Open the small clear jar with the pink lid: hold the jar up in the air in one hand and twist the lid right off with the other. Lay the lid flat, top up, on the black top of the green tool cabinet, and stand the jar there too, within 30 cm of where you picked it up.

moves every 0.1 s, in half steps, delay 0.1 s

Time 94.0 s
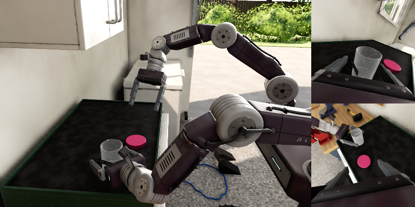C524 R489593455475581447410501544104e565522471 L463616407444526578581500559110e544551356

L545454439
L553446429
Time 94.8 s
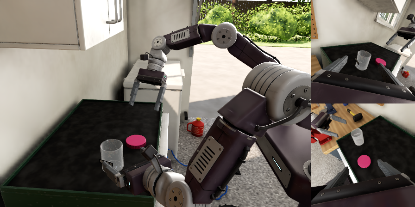C524 R489593455475581447410501544104e565522471 L480600384443526578581500559110e554530342

L502498500
hold
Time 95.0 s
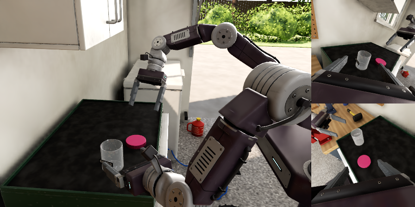C524 R489593455475581447410501544104e565522471 L480600384443526578581500559110e555530341

hold
hold
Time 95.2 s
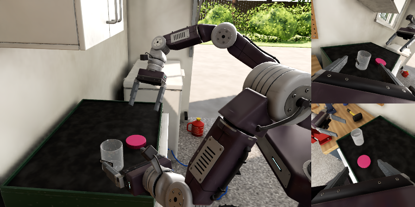C524 R489593455475581447410501544104e565522471 L480600384444526578581500558110e555530341

hold
hold
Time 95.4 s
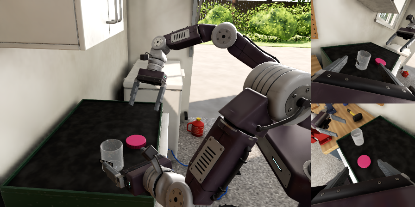C524 R489593455475581447410501544104e565522471 L480599384444526578581500558110e555530341

hold
hold
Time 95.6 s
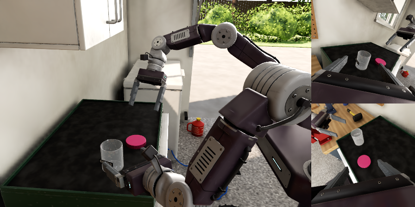C524 R489593455475581447410501544104e565522471 L480600384444526578581500558110e555530341

hold
hold
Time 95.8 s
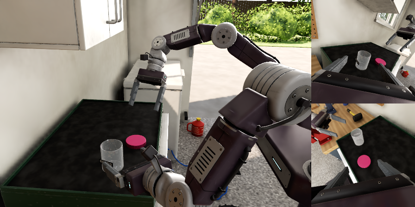C524 R489593455475581447410501544104e565522471 L480600384444526578581500558110e555530341

done
